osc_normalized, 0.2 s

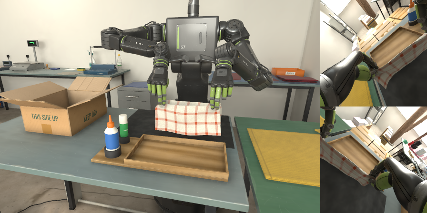R 522 -64 144, 8 -1 -100, 99 11 8, 0, tips 17 36 124, 24 49 125, 8 48 125, -10 43 56, -22 42 51. L 524 142 144, 8 0 -100, -99 10 -8, 1, tips 15 -43 124, 24 -55 126, 7 -63 124, -10 -43 56, -22 -42 51. Base. Camera 1274 119 373, -92 -23 -31, -24 97 -1

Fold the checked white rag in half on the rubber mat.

[-0.015, -0.002, -0.108, 0.007, -0.074, -0.001, 1.00, 0.000, 0.000, 0.000, 0.000, 0.000, 0.000, 0.000, 0.000, 0.000, 0.000, 0.000, 0.000, 0.000, 0.000, 0.000, -0.016, 0.001, -0.106, 0.008, -0.075, 0.005, 1.00, 0.000, 0.000, 0.000, 0.000, 0.000, 0.000, 0.000, 0.000, 0.000, 0.000, 0.000, 0.000, 0.000, 0.000, 0.000, 0.000, 0.000, 0.000]
